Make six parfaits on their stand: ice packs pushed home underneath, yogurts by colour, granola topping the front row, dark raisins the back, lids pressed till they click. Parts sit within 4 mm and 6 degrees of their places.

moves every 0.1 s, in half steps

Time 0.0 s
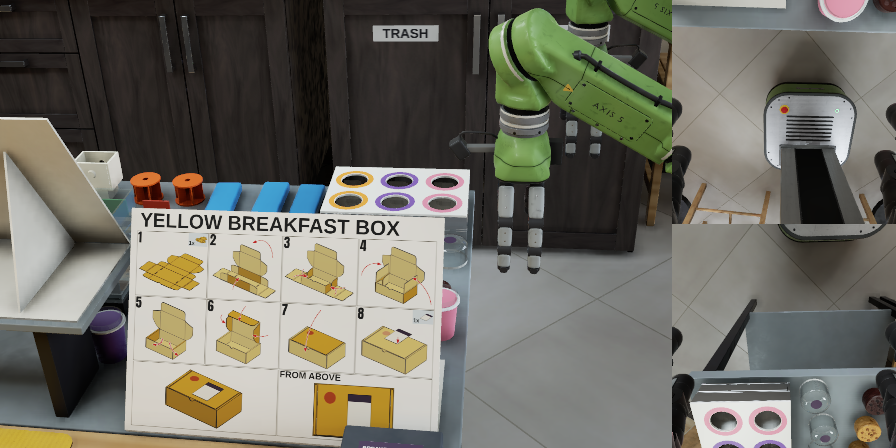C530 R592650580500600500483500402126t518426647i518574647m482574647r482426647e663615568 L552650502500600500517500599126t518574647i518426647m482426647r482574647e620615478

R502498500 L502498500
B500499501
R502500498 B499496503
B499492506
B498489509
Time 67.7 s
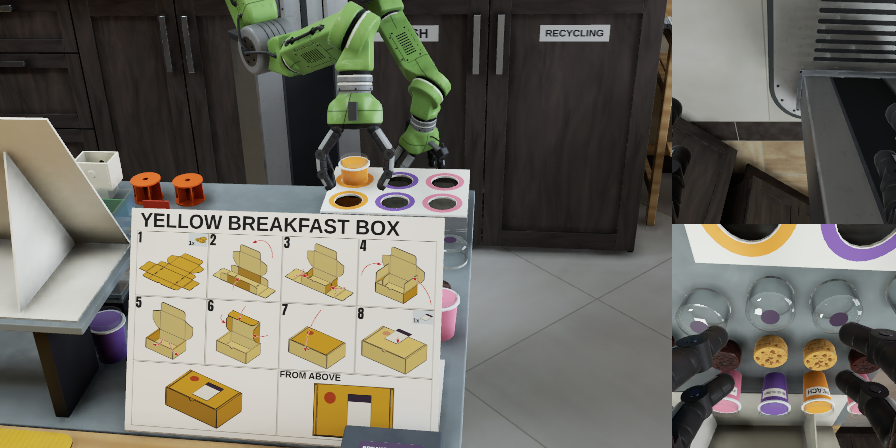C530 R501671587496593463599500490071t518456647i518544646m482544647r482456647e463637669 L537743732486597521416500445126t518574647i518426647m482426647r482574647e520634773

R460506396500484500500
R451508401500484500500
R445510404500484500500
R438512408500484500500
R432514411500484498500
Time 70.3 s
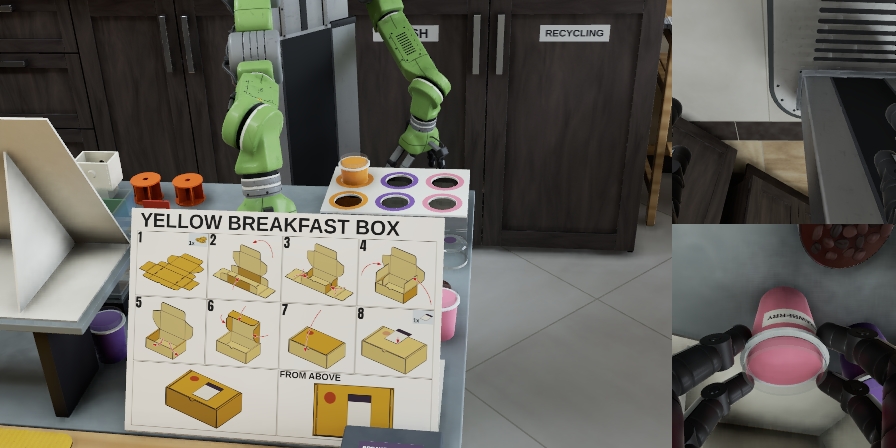C530 R468689534508594467598499522040t518473648i518528647m482530647r482471647e459630632 L537743732486597521416500445126t518574647i518426647m482426647r482574647e520634773

Rt500503498i500496499m500494498r500504499
Rt500507497i500488496m500486496r500511497
Rt500513495i500482493m500479493r500518494
Ri500482494r500519494
Ri500484495m500482495
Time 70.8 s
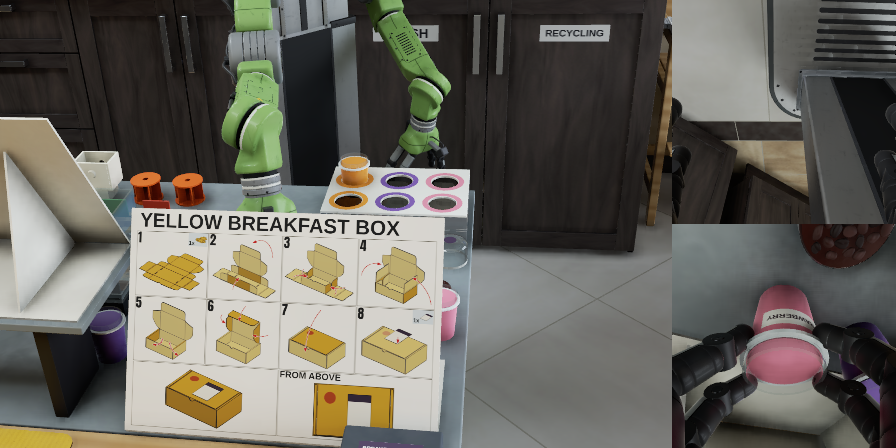C530 R468689534508594467598499522036t519474647i518526646m482528646r482473646e459630632 L537743732486597521416500445126t518574647i518426647m482426647r482574647e520634773

R500494504i500484495r500517495
R505474507
R513452513
R531442535
R551442557
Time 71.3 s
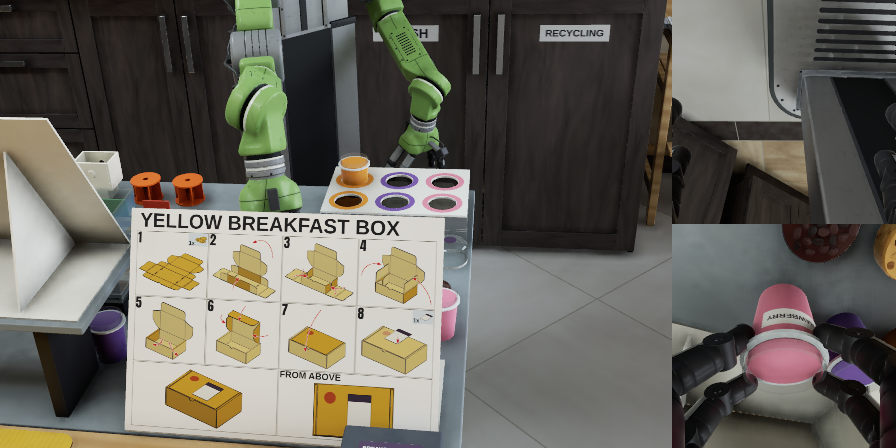C530 R469683537508594467598499522036t519474646i518526646m482528646r482473646e460630636 L537743732486597521416500445126t518574647i518426647m482426647r482574647e520634773

R565450573
R571462579
R573474581
R575480579
R575484579
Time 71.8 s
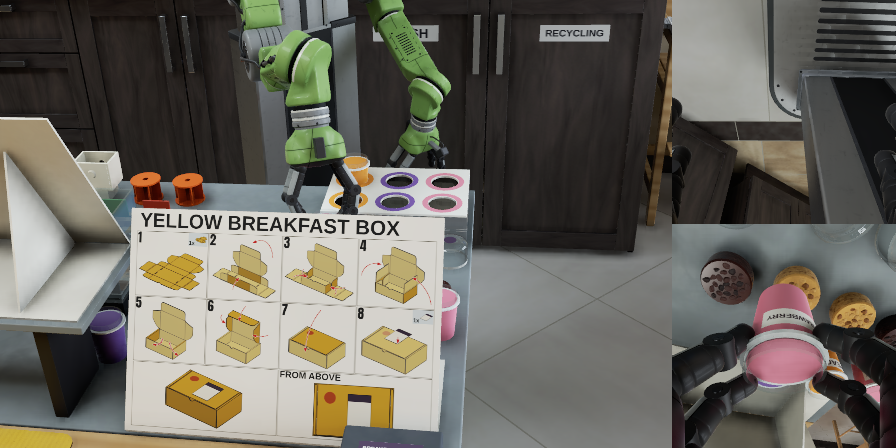C530 R489672559508594466598500522036t519474646i518526646m482528646r482473646e464634652 L537743732486597521416500445126t518574647i518426647m482426647r482574647e520634773

R575486581
R574490583
R574492583e504498545 Le500502500
R575494581
R575496581
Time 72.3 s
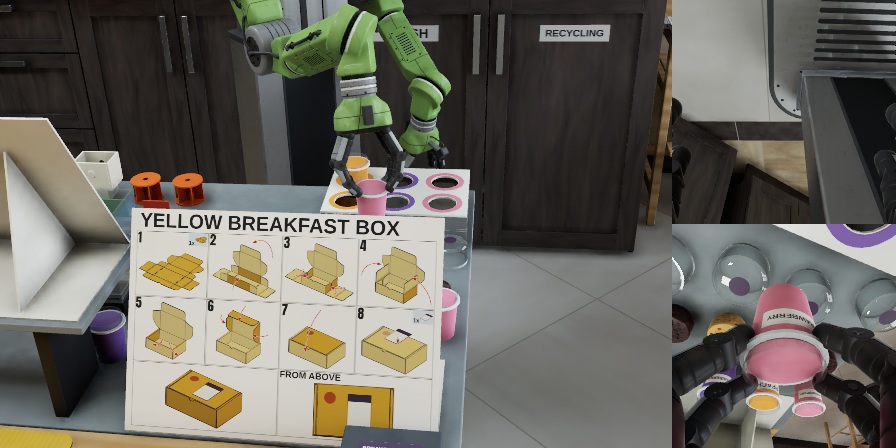C530 R508669581508594466598500522036t519474646i518526646m482528646r482473646e465635664 L537743732486597521416500445126t518574647i518426647m482426647r482574647e520635773

R577496582
R575496581
R575498581
R575500581
R573500581
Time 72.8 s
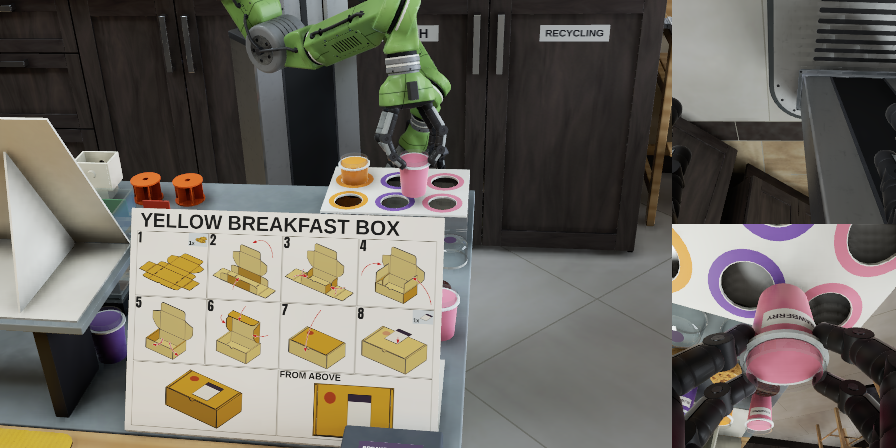C530 R528669604507594466598500521036t519474646i518526646m482528646r482473646e467636670 L537743732486597521416500445126t518574647i518426647m482426647r482574647e520635773

R571500577
R560500564
R542500546
R522500526
hold
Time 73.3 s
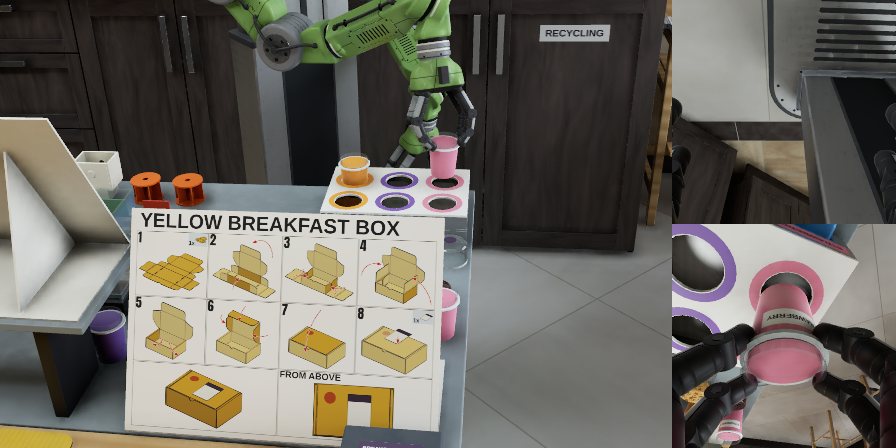C530 R542669619508594466598500521036t519474646i518526646m482528646r482473646e471636671 L537743732486597521416500445126t518574647i518426647m482426647r482574647e520635773

hold
hold
hold
Ri501483495m501483495r501517495
R498500498i501483495m501483495r501517495
Ri501483495m501483495r501517495
